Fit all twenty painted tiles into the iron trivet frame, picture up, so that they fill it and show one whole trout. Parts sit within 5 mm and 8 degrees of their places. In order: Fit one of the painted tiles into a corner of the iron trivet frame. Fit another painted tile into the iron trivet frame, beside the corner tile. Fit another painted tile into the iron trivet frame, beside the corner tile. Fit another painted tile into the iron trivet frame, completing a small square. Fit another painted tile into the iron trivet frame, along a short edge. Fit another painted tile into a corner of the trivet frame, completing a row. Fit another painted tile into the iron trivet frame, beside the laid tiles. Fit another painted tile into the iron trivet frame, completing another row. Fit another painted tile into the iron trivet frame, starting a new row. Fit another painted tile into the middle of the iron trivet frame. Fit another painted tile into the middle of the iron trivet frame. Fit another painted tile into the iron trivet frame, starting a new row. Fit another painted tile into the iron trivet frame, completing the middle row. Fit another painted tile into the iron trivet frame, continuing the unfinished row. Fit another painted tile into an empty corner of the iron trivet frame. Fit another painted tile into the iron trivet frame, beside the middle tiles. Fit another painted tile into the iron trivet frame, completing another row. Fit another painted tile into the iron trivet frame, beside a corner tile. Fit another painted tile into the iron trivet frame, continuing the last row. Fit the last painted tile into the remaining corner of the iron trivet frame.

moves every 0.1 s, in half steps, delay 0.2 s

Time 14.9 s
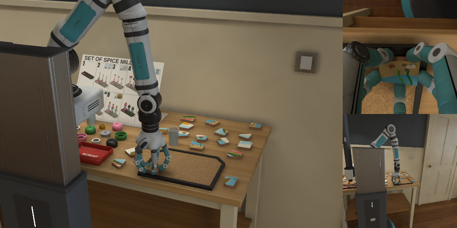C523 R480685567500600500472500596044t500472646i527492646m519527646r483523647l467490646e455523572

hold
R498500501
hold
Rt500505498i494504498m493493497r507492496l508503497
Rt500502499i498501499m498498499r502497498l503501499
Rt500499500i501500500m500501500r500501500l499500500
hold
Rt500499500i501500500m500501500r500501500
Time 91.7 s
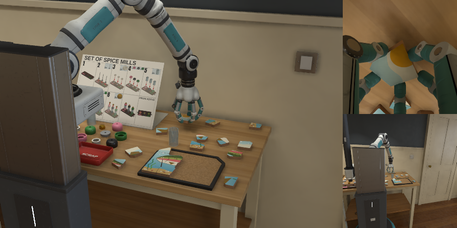C523 R515678662501600500587499451051t500462646i528491646m520527645r484523646l465489646e460539623

B498453500
Ri490502496m494493498r506491496 B498450500
B498454500
R496496501 B498465500
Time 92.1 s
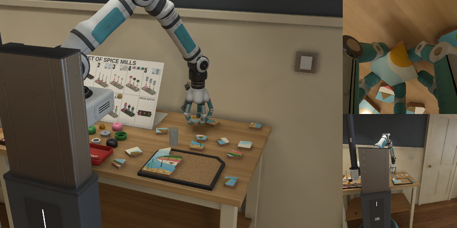C523 R531679655500600500587500451051t500462646i528491646m520527645r484523646l465489646e478539615

B499480500
hold
hold
hold
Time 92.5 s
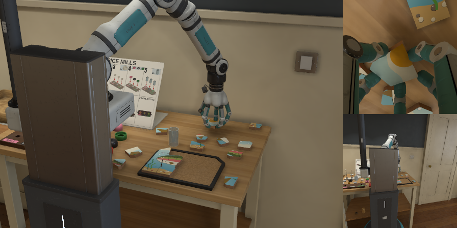C523 R544679649500600500587500451051t500462646i528491646m520528646r484523646l465489646e488539611

hold
Ri489501496m493493497r505490496l511502497
hold
hold
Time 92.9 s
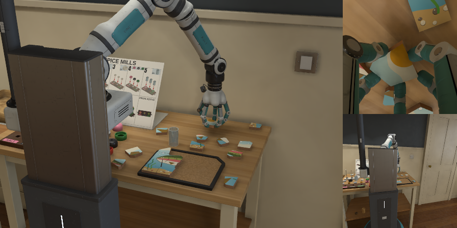C523 R542678650500600500587500451051t500462646i528491646m520528646r484523646l465489646e487539611

hold
R488486486500498500500
R476474468500494500500
R459468443500488500500
